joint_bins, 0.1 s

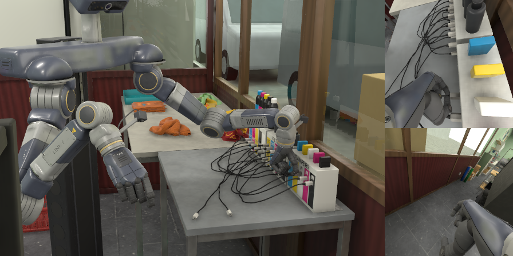R joints 64 45 -56 124 35 -102 50, 445 -272 234, 11 24 -96, 91 -43 0, 36, tips 15 12 111, 15 82 113, 7 44 74, -10 40 66, -21 39 60. L joints 40 56 -50 59 27 -105 166, 564 408 91, 51 5 -86, 82 -31 48, 0, tips 13 -42 106, 19 -55 107, 6 -46 62, -10 -43 56, -22 -42 51. Torso joints 606. Base. Camera 1071 -1014 692, -53 80 -28, 83 55 0

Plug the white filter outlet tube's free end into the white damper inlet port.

128 128 128 128 128 128 128 96 128 128 128 128 128 128 128 128 128 128 128 128 128 128 128 128 128 128 129 128 127 128 1 128 128 128 128 128 128 128 128 128 128 128 128 128 128 128 128 128 128 128
